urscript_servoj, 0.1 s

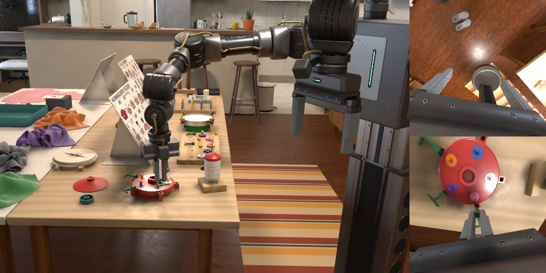R joints 87 30 -109 76 -68 3 55, 596 -278 79, -1 1 -100, -99 15 1, 12. L joints 125 32 -113 97 -84 28 150, 544 297 369, 0 0 -100, 0 -100 0, 110. Torso joints 791. Base. Camera 1104 793 597, -50 -81 -31, -85 52 2
servoj([1.5111, 0.5277, -1.9089, 1.3183, -1.1848, 0.0513, 0.9589]) # right
rq_move(227) # right
servoj([2.1805, 0.5663, -1.9739, 1.6862, -1.4708, 0.4830, 2.6099]) # left
rq_move(0) # left
set_torso([0.791])
set_base([0.000, 0.000, 0.0000])

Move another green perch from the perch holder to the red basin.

servoj([1.4855, 0.5195, -1.9121, 1.2989, -1.1595, 0.0357, 0.9472]) # right
rq_move(255) # right
servoj([2.1810, 0.5665, -1.9730, 1.6879, -1.4709, 0.4836, 2.6112]) # left
set_base([0.000, 0.000, 0.0003])
